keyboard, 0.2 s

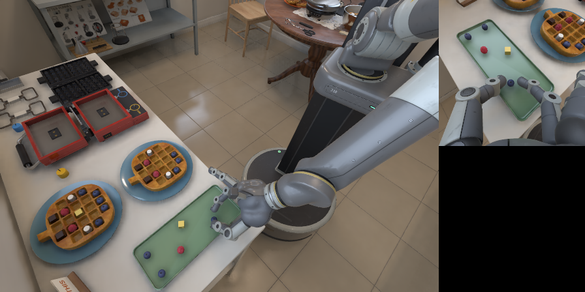R 22 589 214, -68 73 1, -3 -4 100, 22, tips 0 -23 176, 30 125 157, 0 21 178, -30 125 156. Camera 635, 4 79 61, 100 -5 0

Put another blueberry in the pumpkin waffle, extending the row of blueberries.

> f11 x1
